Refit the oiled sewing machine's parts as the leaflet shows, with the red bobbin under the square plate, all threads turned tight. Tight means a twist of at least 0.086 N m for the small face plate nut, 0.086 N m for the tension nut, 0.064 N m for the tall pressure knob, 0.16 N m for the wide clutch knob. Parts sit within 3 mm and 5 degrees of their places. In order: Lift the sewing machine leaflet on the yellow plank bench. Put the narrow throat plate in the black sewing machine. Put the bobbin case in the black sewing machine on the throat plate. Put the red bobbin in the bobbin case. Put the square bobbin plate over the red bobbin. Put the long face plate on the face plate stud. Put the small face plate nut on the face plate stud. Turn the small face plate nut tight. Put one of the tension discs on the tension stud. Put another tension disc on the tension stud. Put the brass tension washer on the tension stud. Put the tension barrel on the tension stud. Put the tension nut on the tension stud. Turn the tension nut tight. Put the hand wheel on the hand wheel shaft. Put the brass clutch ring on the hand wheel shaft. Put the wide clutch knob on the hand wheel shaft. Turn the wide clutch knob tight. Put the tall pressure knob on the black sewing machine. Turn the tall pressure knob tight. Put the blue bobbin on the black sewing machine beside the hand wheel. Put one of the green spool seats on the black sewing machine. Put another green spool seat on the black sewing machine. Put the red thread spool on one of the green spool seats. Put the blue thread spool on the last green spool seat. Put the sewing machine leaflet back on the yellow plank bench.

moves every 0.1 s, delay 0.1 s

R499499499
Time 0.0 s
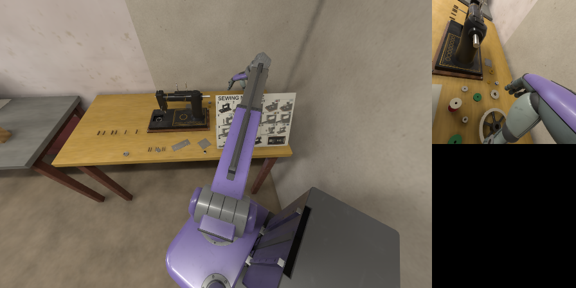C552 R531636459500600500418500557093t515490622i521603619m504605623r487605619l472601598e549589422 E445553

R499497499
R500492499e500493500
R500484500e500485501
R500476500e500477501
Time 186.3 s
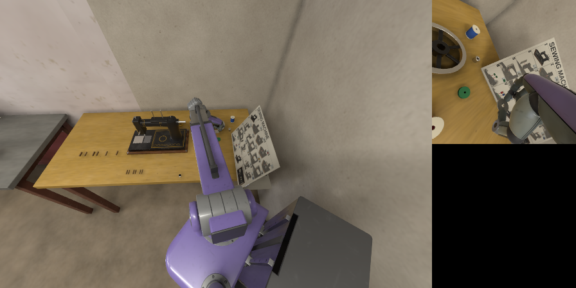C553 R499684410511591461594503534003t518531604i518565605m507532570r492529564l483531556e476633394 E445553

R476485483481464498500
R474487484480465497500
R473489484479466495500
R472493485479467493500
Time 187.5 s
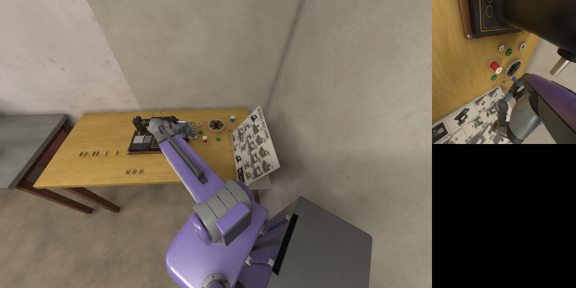C553 R468675394594526476507551586003t518531604i518565605m507532570r492529564l483531556e437638366 E445553

R467504491482471478500
R467504492483471478500
R467505493483472477500
R466505495483472477500
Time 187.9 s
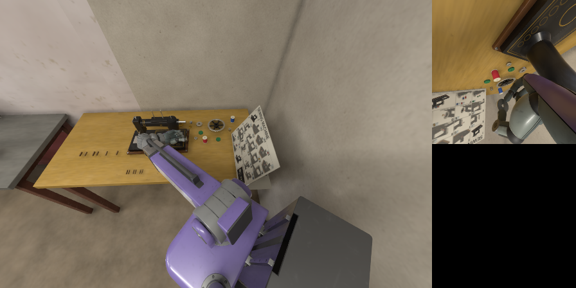C553 R455676392599495513495570571003t518531604i518565605m507532570r492529564l483531556e425648354 E445553

R465505496483472477500
R465504498483472477500
R465504499483473477500
R464504499483474475500
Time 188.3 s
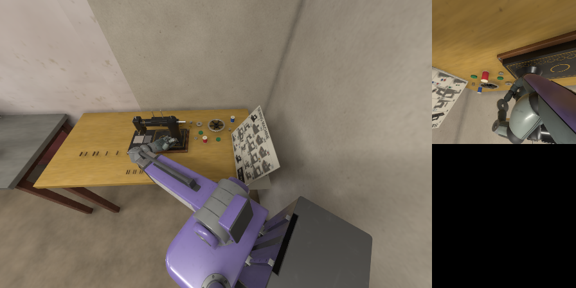C553 R440677392581472552497586550003t518531604i518565605m507532570r492529564l483531556e418655342 E445553

R462503500483475473500
R460502500483478471500
R459501500483481470500
R458500500483484467500
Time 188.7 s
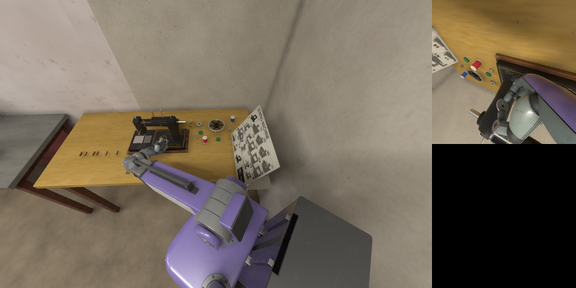C553 R423678393547464581518593531003t518531604i518565605m507532570r492529564l483531556e412660335 E445553

R458500500483487466500
R456500500484489464500
R456499500484491464500
R456499499484494464500
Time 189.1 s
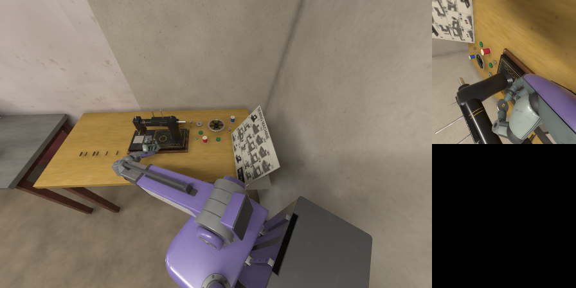C553 R404678393515470594556581517003t518531604i518565605m507532570r492529564l483531556e401663332 E445553

R457499499484496464500
R458500501484497465500
R462500505485498469500
R473499512489499478500
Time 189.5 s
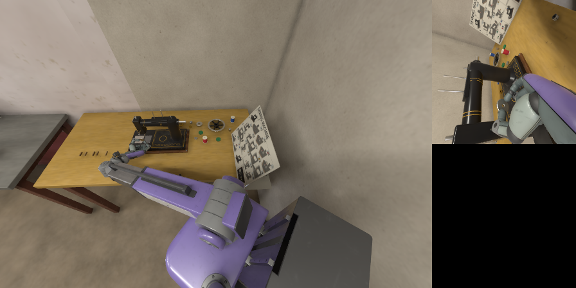C553 R386679393500488599587548506003t518531604i518565605m507532570r492529564l483531556e384666333 E445553

R486499517494500488500
R496499514497500495500
hold
R502499501
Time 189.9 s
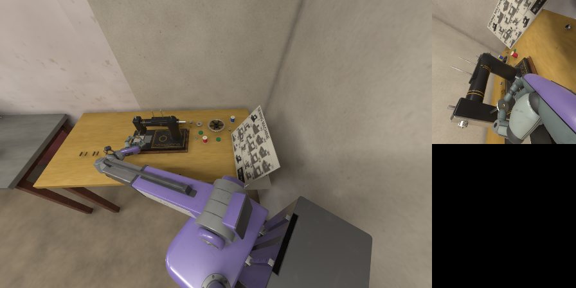C553 R381679398498497600594534503003t518531604i518565605m507532570r492529564l483531556e376666338 E445553

hold
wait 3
R502499501
hold
hold
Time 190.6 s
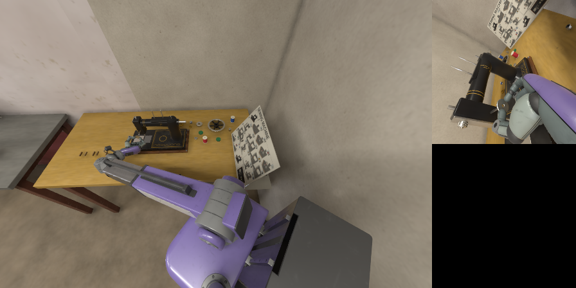C553 R381679399498497600594534503003t518531604i518565605m507532570r492529564l483531556e376666338 E445553

hold
R501500505501499500500
R501500511
R501500512501499500500
R501499510
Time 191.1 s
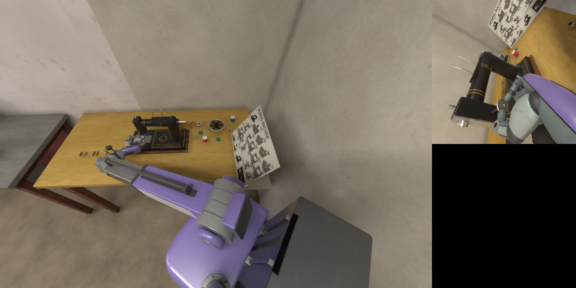C553 R381680401497496600594534504003t518531604i518565605m507532570r492529564l483531556e376667340 E445553

hold
R501499502
hold
hold
R501499510
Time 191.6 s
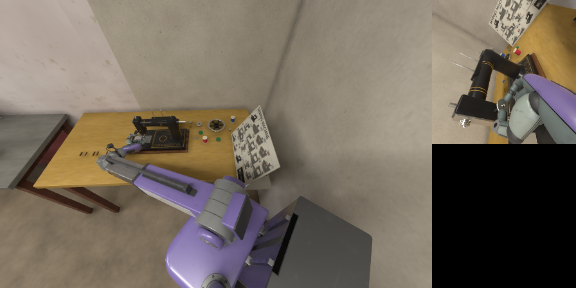C553 R381680403497496600594534504003t518531604i518565605m507532570r492529564l483531556e376667342 E445553

R500499519
R500499522
R500499518
R501499510
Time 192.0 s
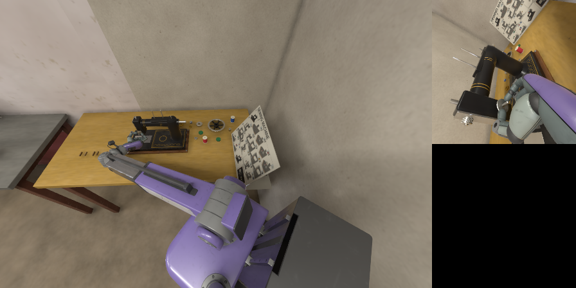C553 R381680409497496600594534504003t518531604i518565605m507532570r492529564l483531556e376667347 E445553

R501499504
hold
hold
Rt500504498i500497499
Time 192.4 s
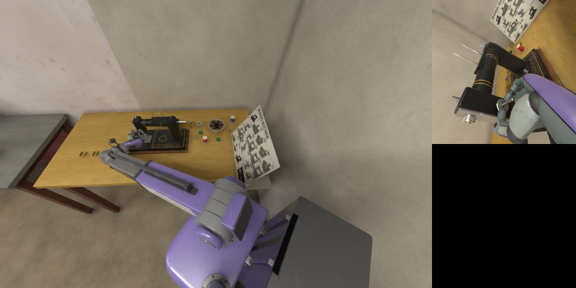C553 R380680411497496600594534504003t518531604i518565605m507532570r492529564l483531556e376667349 E445553

R501499500500500501500t500500499i500500501r500500499
Rt500499500i500501500r500500499
Rr499500500
Rt500498501i500502500r499500500
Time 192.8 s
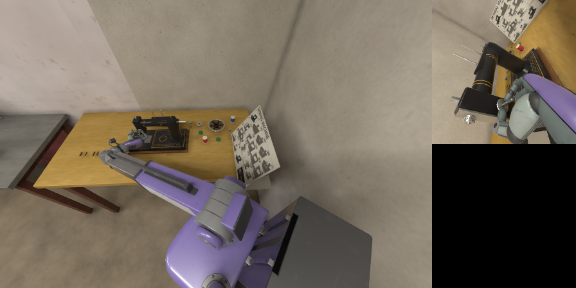C553 R380680411497496600594534504003t518530604i518565605m507532570r493529564l483531556e376667349 E445553

Rt500498500i500502500r500501500
Rt500495500i500505500r500500499
Rm500500501r500500501l500500501
Ri499502500m500501508r499501504l499500505
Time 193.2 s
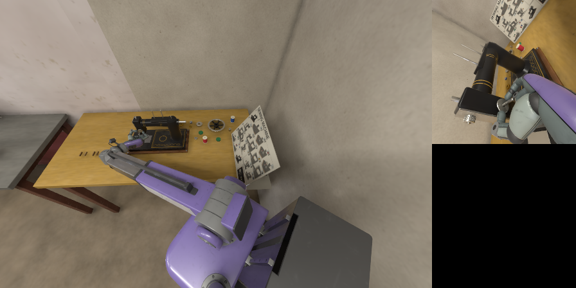C553 R380680411497496600594534504009t518527604i518569605m507532570r492529565l483531556e376667349 E445553

Rt499499500m500501511r499501506l500499507 E504500
Rm500502511l500501507 E517500
Rm499503508r500501503l500501504 E538500
Rm499503506r500501503l500501503 E563500
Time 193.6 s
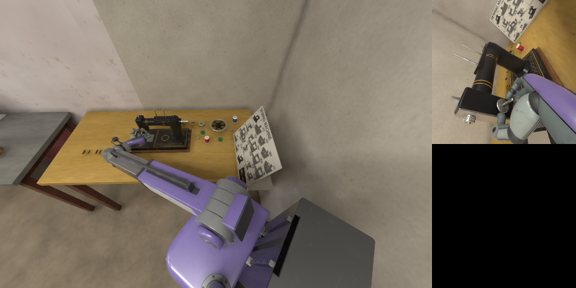C553 R384680413499496600594534503012t517525604i517570605m507534582r492530571l482531563e378667351 E447553

Rm500501503r500501503 E588499
Rm500501502r500501503l500501502 E612499
Rr500501503l500501502 E634499
Rr500500503l500501505 E652499
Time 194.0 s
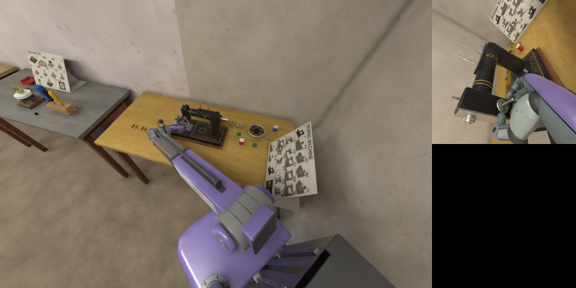C553 R446683441529496596590534475013t517525604i517570605m506536586r492531575l482532566e422670383 E468553

E666499
E676499
E682499
E685499
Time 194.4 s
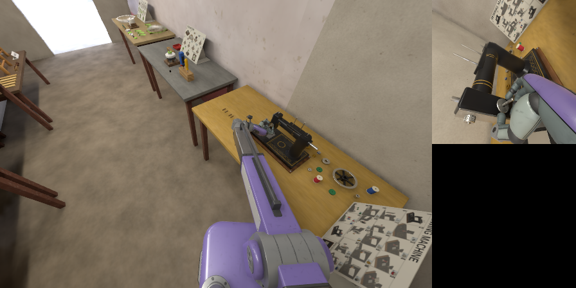C553 R593678426583496555553534423013t517525604i517570605m506536586r492531578l482532570e538666397 E508553

E683498
E676498
E665499
E651499
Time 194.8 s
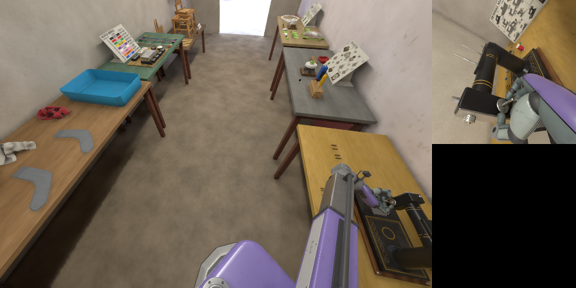C553 R700681305598496481484534408013t517525604i517570605m506536586r492531578l482532570e641669323 E553552

E634499
E613499
E589499
E564500
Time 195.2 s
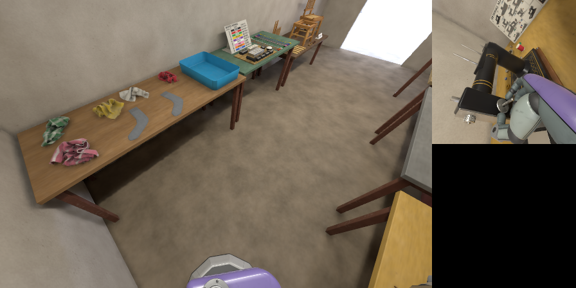C552 R710681180571496430435534432013t517525604i517570605m506536586r492531578l482532570e671668229 E585552

R499499499
hold
hold
hold
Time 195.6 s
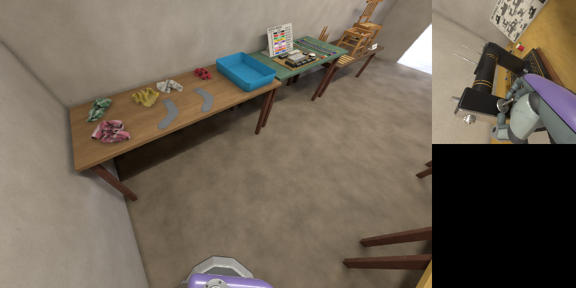C552 R692680134553496415421534449013t517525604i517570605m506536586r492531578l482532570e664668190 E595552

hold
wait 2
R493499509
R487499519
R483499525
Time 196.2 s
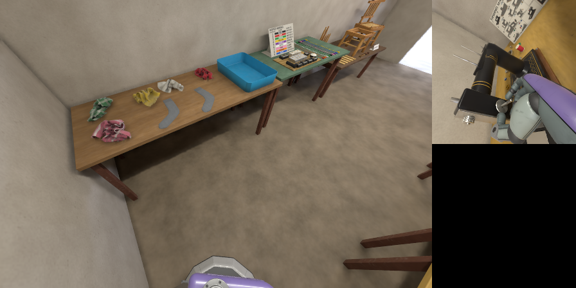C552 R690680135552496415421534450013t517525604i517570605m506536586r492531578l482532570e664668190 E595552

R484499523
R489500514500500501500
hold
R499500500
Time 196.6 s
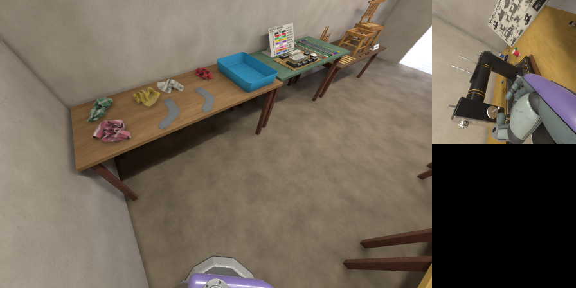C552 R686681143553496415421534449013t517525604i517570605m506536586r492531578l482532570e659668198 E595552

R499499499
hold
R499499499 B500501500
B500506500
B500513500
B500520500
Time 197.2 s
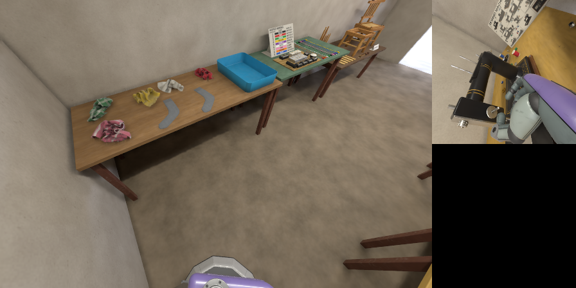C552 R686681143553496415421534449013t517525604i517570605m506536586r492531578l482532570e659668198 E595552

B500526500
B499532501
B499539501
B499545500
